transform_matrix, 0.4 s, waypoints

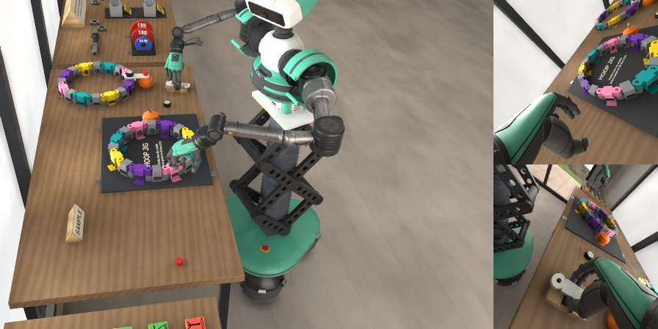R 266 -475 31, -1 2 -100, 50 87 1, 23, tips 15 27 124, 24 65 126, 6 65 125, -10 40 60, -21 40 54. L 520 247 152, 0 -1 -100, -72 70 -1, 44, tips 16 -17 124, 24 -76 125, 6 -76 125, -10 -40 66, -21 -39 59. Base. Camera 1001 1449 1187, -40 -68 -62, -89 45 8
right matrix: -0.867 0.497 -0.006 0.266 0.497 0.867 0.018 -0.475 0.014 0.013 -1.000 0.031; gripper: 0.023; thumb: 0.015 0.027 0.124; index: 0.024 0.065 0.126; middle: 0.006 0.065 0.125; ring: -0.010 0.040 0.060; little: -0.021 0.040 0.054
left matrix: -0.696 -0.719 0.005 0.520 -0.719 0.695 -0.009 0.247 0.004 -0.010 -1.000 0.152; gripper: 0.044; thumb: 0.016 -0.017 0.124; index: 0.024 -0.076 0.125; middle: 0.006 -0.076 0.125; ring: -0.010 -0.040 0.066; little: -0.021 -0.039 0.059
base: 0.000 0.000 0.000

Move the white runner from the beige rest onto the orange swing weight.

right matrix: -0.884 0.467 -0.006 0.270 0.467 0.884 0.018 -0.469 0.014 0.013 -1.000 0.080; gripper: 0.008; thumb: 0.017 0.044 0.120; index: 0.023 0.056 0.123; middle: 0.006 0.056 0.122; ring: -0.010 0.041 0.057; little: -0.021 0.041 0.051
left matrix: -0.696 -0.718 0.005 0.520 -0.718 0.695 -0.009 0.247 0.004 -0.010 -1.000 0.152; gripper: 0.045; little: -0.021 -0.039 0.058
base: 0.000 0.000 -0.001
